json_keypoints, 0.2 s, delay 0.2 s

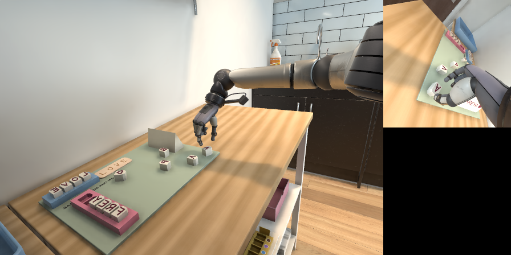R 249 -549 58, 1 0 -100, 91 42 1, 22, tips 12 15 104, 13 63 105, 6 37 62, -8 33 55. Base. Camera 381 78 354, -13 -92 -36, -98 17 -10
{"arm": {"points": [247.9, -549.0, 178.5, 229.4, -557.7, 58.4, 267.8, -539.9, 58.6], "thumb": [12.5, 15.0, 104.5], "index": [12.7, 63.4, 105.3], "middle": [5.5, 36.5, 62.1], "ring": [-8.2, 33.3, 55.3]}, "base": [0.0, 0.0, 0.000]}

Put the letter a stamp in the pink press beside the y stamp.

{"arm": {"points": [249.5, -548.6, 177.0, 230.8, -557.6, 56.9, 269.6, -539.5, 57.1], "thumb": [12.6, 14.8, 104.5], "index": [12.8, 63.1, 105.3], "middle": [5.5, 36.4, 61.8], "ring": [-8.2, 33.3, 55.4]}}
